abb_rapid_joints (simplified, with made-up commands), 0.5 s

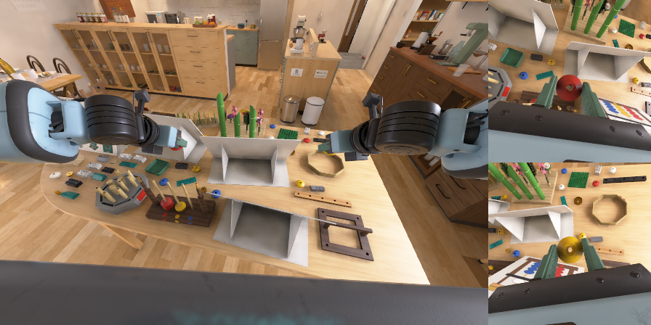R joints 122 58 -108 127 59 -65 -110, 491 -227 364, 66 10 -74, 15 -99 0, 42. L joints 122 58 -108 127 59 -65 -109, 494 232 360, 66 -8 -74, -13 -99 -1, 43. Torso joints 504. Base. Head 3 45. Camera 113 4 671, 70 4 -71, 5 -100 0
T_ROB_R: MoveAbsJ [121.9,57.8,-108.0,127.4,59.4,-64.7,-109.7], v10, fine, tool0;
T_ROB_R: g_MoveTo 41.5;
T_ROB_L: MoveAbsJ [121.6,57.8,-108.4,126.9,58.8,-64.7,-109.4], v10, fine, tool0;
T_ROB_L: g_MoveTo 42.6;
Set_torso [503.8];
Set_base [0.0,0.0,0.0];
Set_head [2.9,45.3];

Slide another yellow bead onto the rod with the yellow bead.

T_ROB_R: MoveAbsJ [121.9,57.8,-108.0,127.3,59.4,-64.6,-109.8], v200, fine, tool0;
T_ROB_R: g_MoveTo 31.6;
T_ROB_L: MoveAbsJ [121.6,57.7,-108.4,126.8,58.8,-64.7,-109.4], v200, fine, tool0;
T_ROB_L: g_MoveTo 32.6;
Set_base [-26.7,76.1,-0.1];
Set_head [3.0,45.2];
